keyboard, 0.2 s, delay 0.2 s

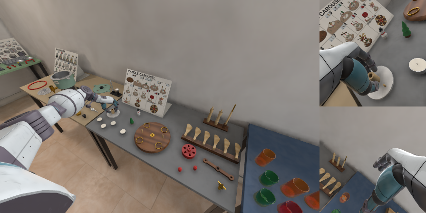R 554 223 296, 0 100 0, 31 0 95, 119, tips 21 -14 152, 30 130 154, 6 130 155. L -388 735 771, 6 99 9, -88 10 -46, 27, tips 22 -34 153, 34 -82 155, 9 -82 155. Base. Head 18 42. Camera 1555, 0 67 74, 100 0 0

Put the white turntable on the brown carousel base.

L> x14 thumb 0 -1 0 index 0 -3 0 middle 0 -3 0
